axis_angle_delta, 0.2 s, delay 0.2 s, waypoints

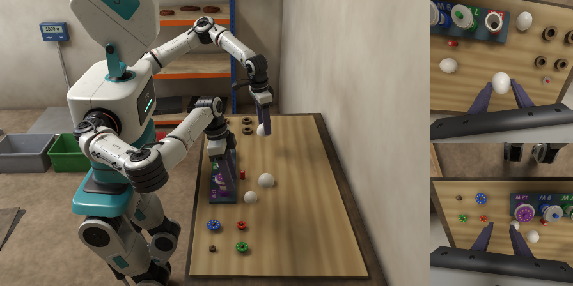R 437 -189 132, 23 -3 -97, 8 100 -1, 47. L 539 161 123, 13 5 -99, -33 95 1, 53. Base. Camera 518 -1183 900, -11 84 -53, 99 10 -4

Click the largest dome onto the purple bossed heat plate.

right position: 1.3 -5.5 -1.6; rotation: -0.88 0.46 0.04 0.3
left position: -4.0 -8.7 1.6; rotation: -0.64 0.29 -0.71 0.9; gripper: 4.4
base: 0.0 0.0 0.0
